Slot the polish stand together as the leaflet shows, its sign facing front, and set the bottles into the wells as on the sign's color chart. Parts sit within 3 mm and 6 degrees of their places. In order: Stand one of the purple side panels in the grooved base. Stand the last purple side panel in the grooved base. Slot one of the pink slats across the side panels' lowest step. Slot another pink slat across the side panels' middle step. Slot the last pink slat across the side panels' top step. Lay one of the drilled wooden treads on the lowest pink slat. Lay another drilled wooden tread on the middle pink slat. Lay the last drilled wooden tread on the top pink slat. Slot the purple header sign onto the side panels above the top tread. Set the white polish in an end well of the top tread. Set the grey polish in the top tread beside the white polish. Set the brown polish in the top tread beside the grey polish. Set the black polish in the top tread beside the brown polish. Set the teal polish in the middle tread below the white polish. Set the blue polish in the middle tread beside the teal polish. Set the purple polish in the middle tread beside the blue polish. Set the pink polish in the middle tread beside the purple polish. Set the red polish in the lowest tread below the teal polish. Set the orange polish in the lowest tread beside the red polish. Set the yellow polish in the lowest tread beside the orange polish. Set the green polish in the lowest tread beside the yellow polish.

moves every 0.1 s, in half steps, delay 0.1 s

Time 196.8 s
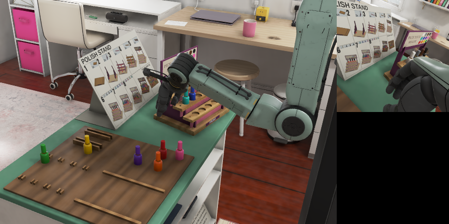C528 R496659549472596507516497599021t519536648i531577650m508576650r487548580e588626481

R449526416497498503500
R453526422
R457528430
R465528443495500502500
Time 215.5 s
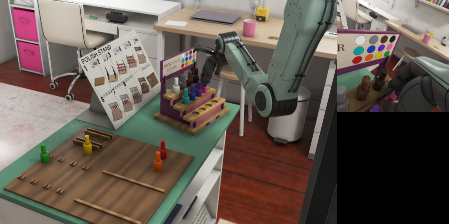C528 R542662620477597508516495599014t519540649i531573650m508574650r487550569e580624503

R500468500r500500506
R501464498r500500504
R497470490
R491482478500502500500
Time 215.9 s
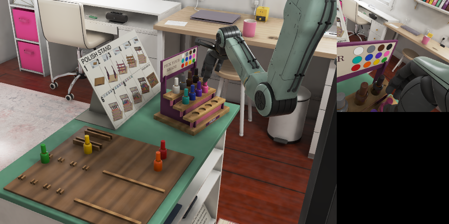C528 R542655620477597509516495599021t519536649i531576650m508576650r487549579e579623504

R484492461
R477496443498504499500
R472502427498506499500
R466508414498506499500
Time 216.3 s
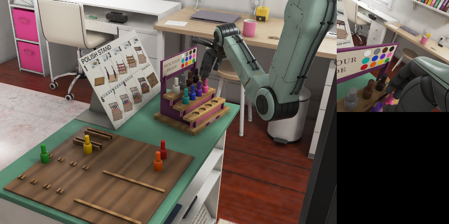C528 R538652609478597509519495598021t519536648i531576650m508577650r487548579e580625495

R462510408496508499500
R459512405496508499500
R457516405496506499500
R457518405496506499500
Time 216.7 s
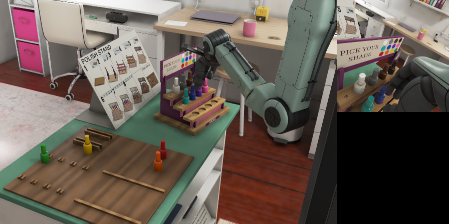C528 R530653591479597509524496597021t519536649i531576650m508577650r487548579e583626486

R454520406496508499500
R454524408496508499500
R451524409496506499500
R451526409494506498500
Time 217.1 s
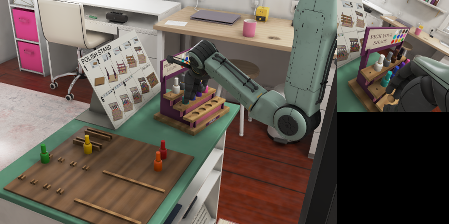C528 R520657570481598510530496595021t519536649i531576650m508577650r487548579e589626479

R451528409494508498500
R451528409496508499500
R452526411496506501500
R457526417494506500500
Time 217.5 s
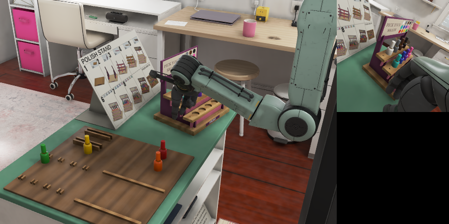C528 R509663547483598510536497593021t519536649i531576650m508577650r487548579e589626481

R463526430494504498500
R468524445494504498500
R476524460
R486524474
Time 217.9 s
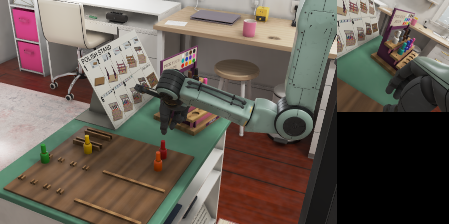C528 R502667534484598508540499592021t519536649i531576650m508577650r487548579e586626482

R493518485497500501500
R498510495
hold
hold
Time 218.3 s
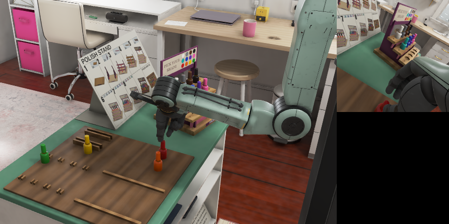C528 R500670530484598507540500592021t519536649i531576650m508577650r487548579e585626482

hold
R500514500
R500528500
R500534500
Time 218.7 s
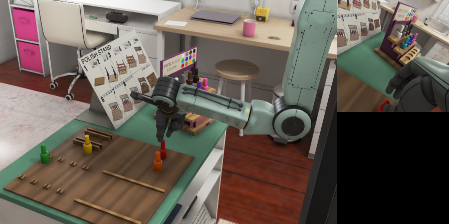C528 R500672530484598507540500592021t519536649i531576650m508577650r487548579e585626482

R500534500
R500530500
R500520500
R500510500
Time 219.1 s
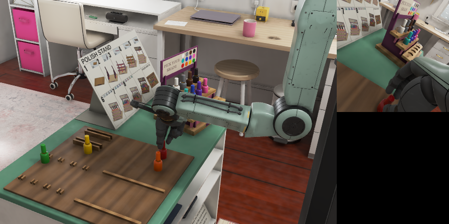C528 R500679530484598507540500592021t519536649i531576650m508577650r487548579e585626482

hold
hold
Rt500503500i500495500m500497500
Rt500505500i500494500m500495500
Ri499494500
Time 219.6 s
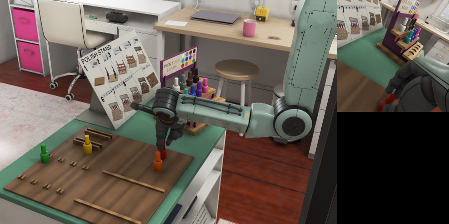C528 R500679530484598507540500592020t519536649i531575650m508576650r487548579e585626482

Rt500504500i499493499m500495500
Rt500504500i500494499m500495500
Rt500504500i500496500m500495500
Rt500499500i500501500m500495500
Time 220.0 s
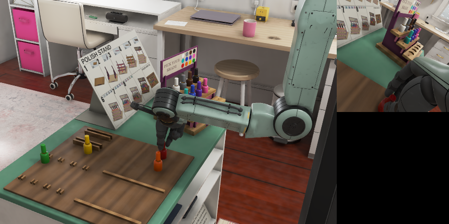C528 R500679530484598507540500592009t519541649i531568650m508570650r487548579e585626482

Rt500503499i499498499m500499499
Rt501508498i499496498m500498498r500500499
Rt501511497i499494498m500498498r500500496
R500498500m500497498
